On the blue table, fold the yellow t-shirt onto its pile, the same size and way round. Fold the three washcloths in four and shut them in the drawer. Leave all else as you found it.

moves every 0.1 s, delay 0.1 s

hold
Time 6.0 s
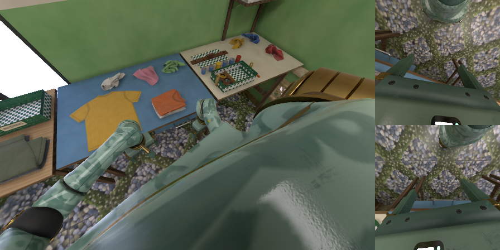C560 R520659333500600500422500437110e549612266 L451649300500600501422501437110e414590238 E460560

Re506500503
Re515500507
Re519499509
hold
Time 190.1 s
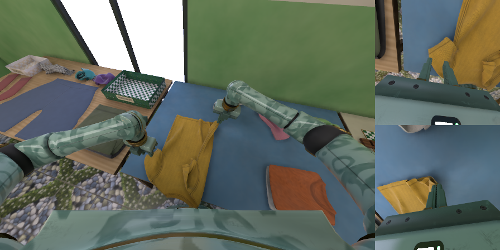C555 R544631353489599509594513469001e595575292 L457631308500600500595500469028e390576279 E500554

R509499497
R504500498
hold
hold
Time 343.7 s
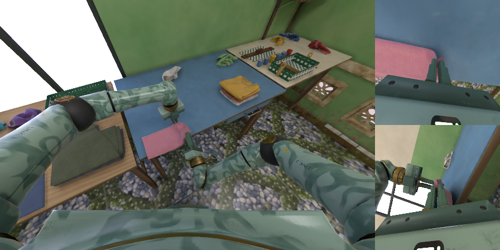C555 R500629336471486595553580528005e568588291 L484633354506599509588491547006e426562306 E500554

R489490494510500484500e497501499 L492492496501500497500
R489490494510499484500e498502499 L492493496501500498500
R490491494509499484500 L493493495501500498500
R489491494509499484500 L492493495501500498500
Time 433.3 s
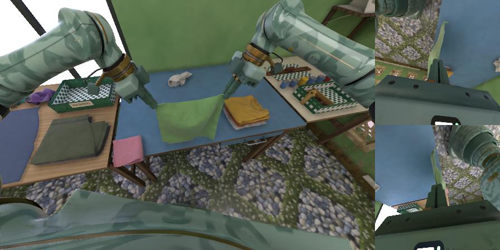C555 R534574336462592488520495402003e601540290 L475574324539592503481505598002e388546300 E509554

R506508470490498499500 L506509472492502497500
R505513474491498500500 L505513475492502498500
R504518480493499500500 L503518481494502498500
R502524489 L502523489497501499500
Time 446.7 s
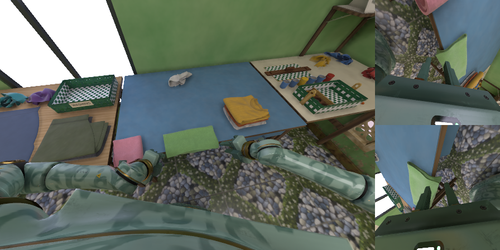C555 R546639321458576550553565446034e621579247 L472634304524581554537441572033e387585273 E509554

R499502495511513504505 L508483512497507507505
R499502495510513504500 L510486515496508508500
R499502495510513504505 L514489518496508509500
R498503495510512504500 L520493521495509510500
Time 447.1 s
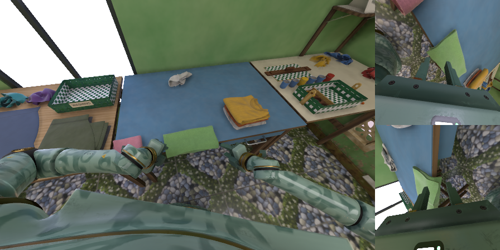C555 R546640319466565568540576448043e618588234 L476627310520586548550449570038e392584281 E509554

R498503495510511504504 L526494523495511510500
R497504496509510504500 L530494524494512510500
R496504496508510504505 L532495525494512510500
R496503496508509504500e476516476 L533496525495511509500
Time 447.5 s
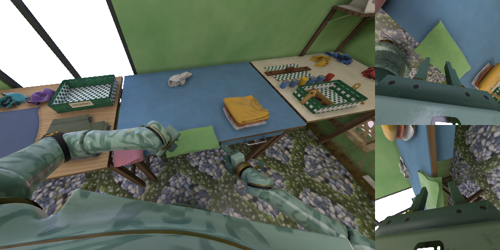C555 R545642317474552581526585454052e609597222 L486625319513592538568464564038e407584295 E509554

R496503497509508504503e475514477 L533496524495511508506
R496503498509509504500 L533497524495512508500
R495503498510509504504 L533498524495513507500
R495503499512510504500 L532501524495513507500
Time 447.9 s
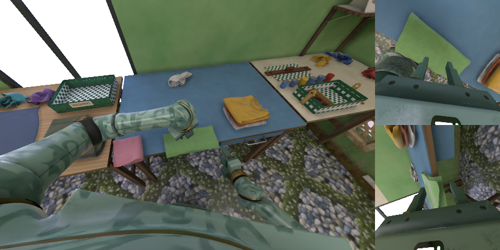C555 R543644315483540590515591462060e597603211 L501623330506596528582479553044e426581306 E509554

R495504499513510504500e454512477 L532505524495513506500
R496505498513509503500 L532509523496513505500
R495505499513509503500 L531512522497512505500
R494504499514509503500 L530515521497512504500
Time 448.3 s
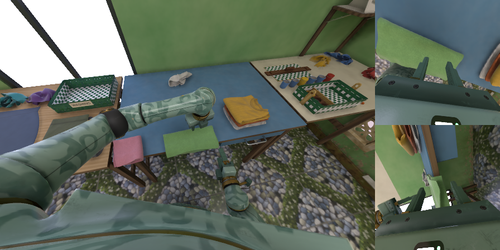C555 R541646315494523597505597478064e580609202 L516625341501598519593492536044e446577310 E509554

R494502500515508502506 L528516519497511503500
R496500500511505502500 L520513514499508502500
R497500500507503501500 L512509508500505501500
L505505504
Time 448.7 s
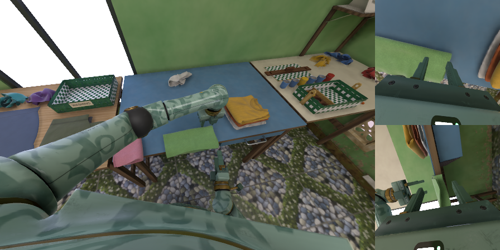C555 R539647314504503600500600497070e573611206 L527632348497599514598500521044e464573307 E509554

hold
hold
hold
hold
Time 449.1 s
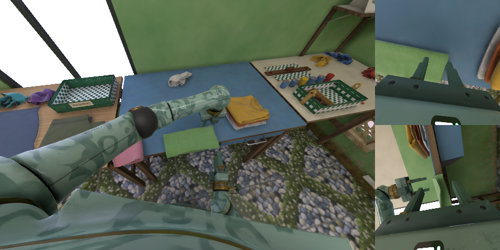C555 R538647314506500600500600500070e572612207 L529633349497599514598500519044e467573307 E509554

hold
L500510500499500500500
L500520500498500500500
L500523500497500499500
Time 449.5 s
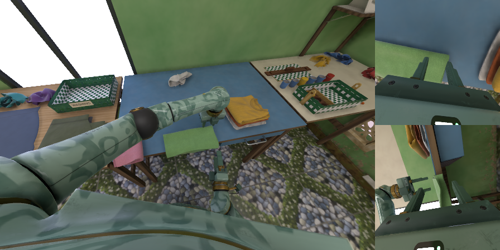C555 R538647314506500600500600500070e572612207 L529636349497599513598500520044e467573306 E509554

L500521501497500499500
L500513500
hold
hold
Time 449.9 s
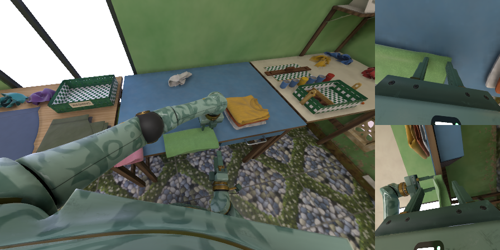C555 R538647314506500600500600500070e572612207 L529644349498600510598500519044e472574304 E509554

hold
hold
hold
L500500500
L500502500
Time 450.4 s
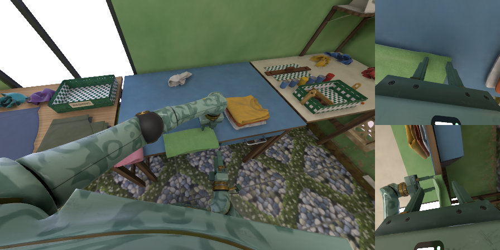C555 R538647314506500600500600500070e572612207 L529644349498599510598500519044e471574304 E509554

L500503500
L500503500
hold
L499502500
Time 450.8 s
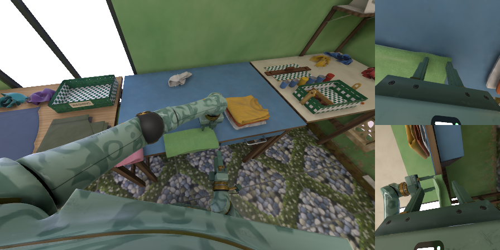C555 R538647314506500600500600500070e572612207 L529644350498599510598500519044e472574304 E509554

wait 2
L499503500500500500495
L498503500
L497502500500500500495
L496503500
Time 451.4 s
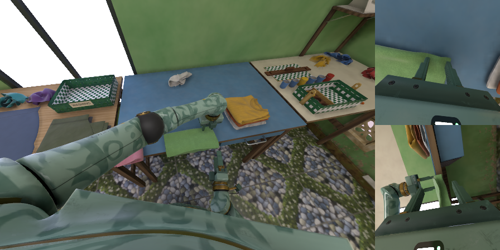C555 R538647314506500600500600500070e572612207 L529644350498599510598500519039e472574304 E509554

L495503499500500500495
L495503499
L495503499500500500495
L495503499
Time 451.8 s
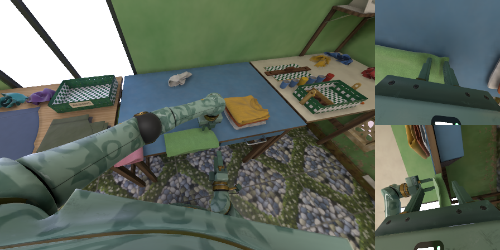C555 R538647314506500600500600500070e572612207 L528644350499599510598499519029e470575304 E509554

L495504499499500501495
L495504499
L496503499500500500494
L495503499
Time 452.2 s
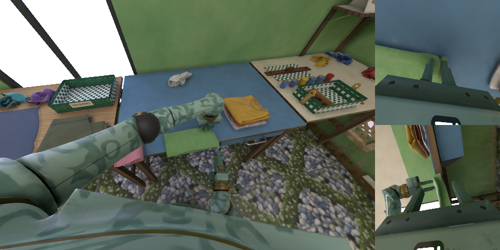C555 R538647314506500600500600500070e572612207 L527644349498600510598500519019e468576304 E509554

L495504499500500501496
L495504499
L495503499499499500496
L495504499499499500500
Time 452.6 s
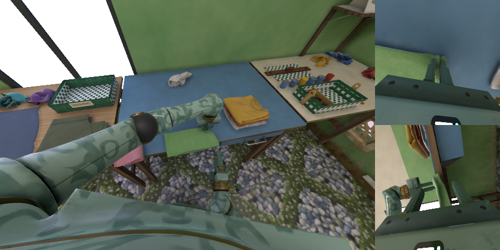C555 R538647314506500600500600500070e572612207 L525644349498599510598500519011e466576305 E509554

L495504499
L495504499
L495504499
L496503499500500501500
